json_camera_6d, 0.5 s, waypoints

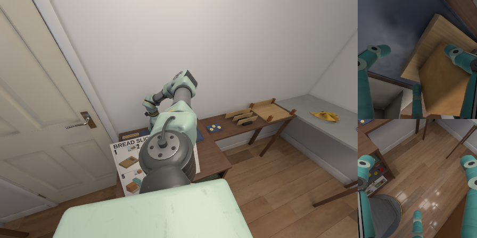R 415 277 136, 38 10 92, 67 66 -34, 142, tips 0 -82 147, 71 41 147, -71 41 147. L -137 74 874, 14 71 69, 7 -70 71, 97, tips 0 57 147, 49 -28 147, -48 -29 147. Base. Head 80 40. Camera 709, 0 -76 -65
{"right": {"position": [0.415, 0.277, 0.136], "rotation": [0.641, -0.744, -0.186, 0.667, 0.661, -0.343], "gripper": 0.142, "thumb": [0.000, -0.082, 0.147], "index": [0.071, 0.041, 0.147], "middle": [-0.071, 0.041, 0.147]}, "left": {"position": [-0.137, 0.074, 0.874], "rotation": [-0.987, 0.049, 0.153, 0.074, -0.704, 0.707], "gripper": 0.097, "thumb": [0.000, 0.057, 0.147], "index": [0.049, -0.028, 0.147], "middle": [-0.048, -0.029, 0.147]}, "base": [0.000, 0.000, 0.000], "head": [1.395, 0.701]}

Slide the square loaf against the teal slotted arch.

{"right": {"position": [0.416, 0.277, 0.136], "rotation": [0.641, -0.745, -0.187, 0.668, 0.661, -0.343], "gripper": 0.142, "thumb": [0.000, -0.082, 0.147], "index": [0.071, 0.041, 0.147], "middle": [-0.071, 0.041, 0.147]}, "left": {"position": [-0.107, 0.065, 0.885], "rotation": [-0.986, 0.043, 0.159, 0.083, -0.702, 0.708], "gripper": 0.098, "thumb": [0.000, 0.057, 0.147], "index": [0.049, -0.028, 0.147], "middle": [-0.049, -0.029, 0.147]}, "base": [0.000, 0.000, 0.000], "head": [1.395, 0.701]}
